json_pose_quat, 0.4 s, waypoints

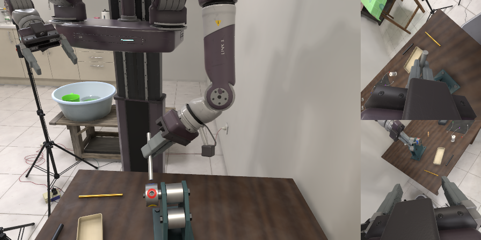R 304 -91 1166, 38 66 -64, 79 -59 -14, 94. L 452 229 1004, 14 -70 -70, -65 46 -60, 9. Camera 929 380 1351, -88 -14 -46, -17 98 3
{"right": {"position": [0.304, -0.091, 1.166], "rotation": [0.244, -0.823, -0.379, -0.344], "gripper": 0.094}, "left": {"position": [0.452, 0.229, 1.004], "rotation": [0.074, 0.348, -0.853, 0.382], "gripper": 0.009}}

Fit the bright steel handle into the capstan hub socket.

{"left": {"position": [0.455, 0.230, 1.001], "gripper": 0.000}}
